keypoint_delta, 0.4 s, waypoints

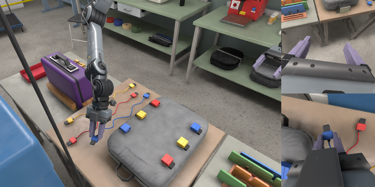R -188 671 485, -18 86 -48, -94 0 34, 29. L 600 527 758, -63 66 -42, -45 13 89, 94. Base. Camera 747, 0 67 75, 100 0 0

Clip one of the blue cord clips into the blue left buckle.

R542428523508500510560500480 L500500500 B500500500
